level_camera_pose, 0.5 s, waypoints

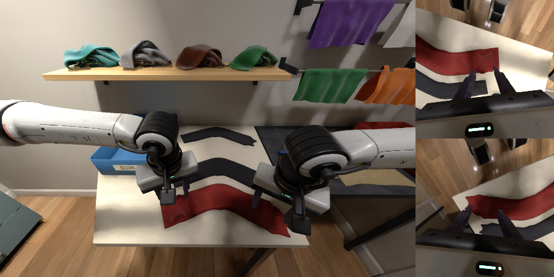R 176 396 184, 8 99 13, -86 1 50, 74. L -99 394 227, -6 99 14, -91 0 -41, 54. Base. Head 0 38. Camera 451, 0 61 79, 100 0 0
R544599296508599513414501550074 L475599307494599514409500459054 B500500500 E500500

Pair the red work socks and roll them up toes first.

R547596338523590538413501550074 L475595343482590540408500460054
